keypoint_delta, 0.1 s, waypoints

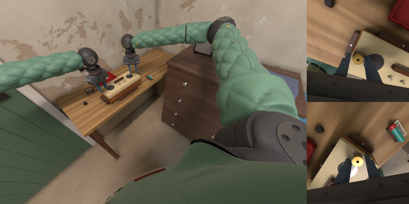R -154 446 699, 0 100 0, 98 0 19, 33. L -321 446 496, 0 100 0, 46 0 89, 33. Base. Head -28 49. Camera 545, 0 76 65, 100 0 0

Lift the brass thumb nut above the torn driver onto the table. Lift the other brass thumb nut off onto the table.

R500501500503499530497499469 L501500501521501478477501520 B500500500 E504498
